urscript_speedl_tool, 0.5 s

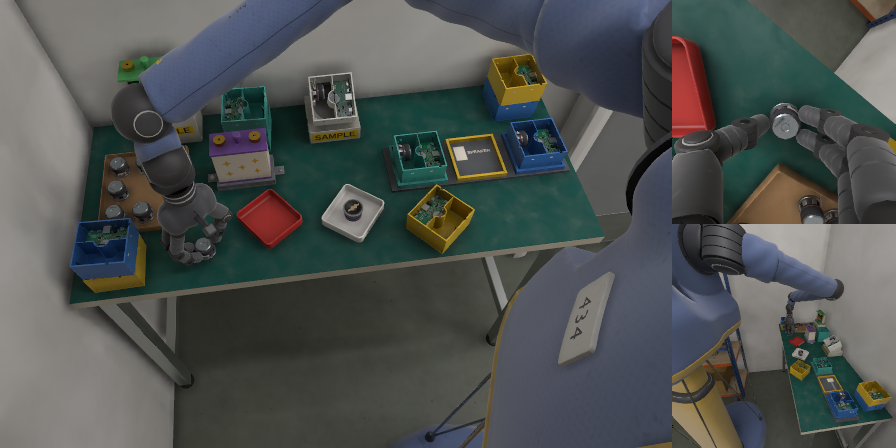R -285 946 536, 0 100 0, -77 0 -64, 32, tips 0 -28 176, 15 26 178, -15 26 178. Base. Camera 980, -1 85 52, 100 1 0

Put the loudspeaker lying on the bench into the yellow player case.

speedl(in_tool([0.004, 0.009, -0.070, -0.17, -0.32, -0.08]), a=5)
rq_move(177)
set_thumb([0.000, -0.013, 0.000])
set_index([0.000, 0.014, 0.000])
set_middle([0.000, 0.014, 0.000])
set_base([0.000, 0.000, 0.000])
